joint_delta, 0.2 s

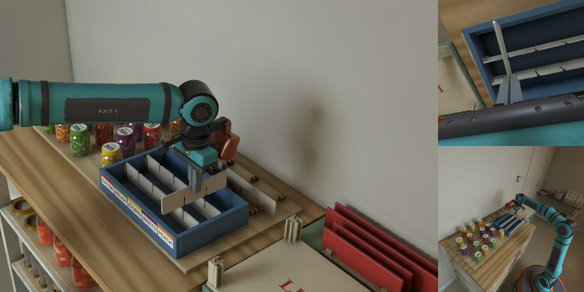R joints 4 9 88 0 83 -22, 750 -46 130, 0 0 -100, -30 95 0, 2. Camera 371 -1114 946, 32 79 -53, 93 -36 3

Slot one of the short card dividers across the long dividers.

R500499509500492501498
